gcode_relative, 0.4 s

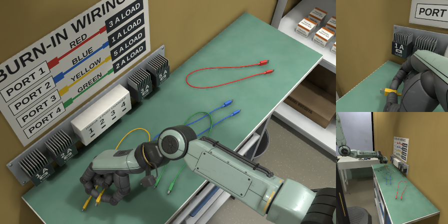R 532 -263 57, 41 38 -83, 77 -63 9, 0, tips 22 45 128, 25 67 130, 8 53 80, -13 50 71. Base. Camera 443 101 928, -12 -55 -82, -98 21 0

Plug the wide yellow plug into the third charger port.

G91 G1 X-18.9 Y-7.8 Z16.4 A13.4 B0.9 C-9.1 S0.0
M100 (middle) 0.0 0.5 -1.5
M100 (ring) 0.0 0.5 -1.5
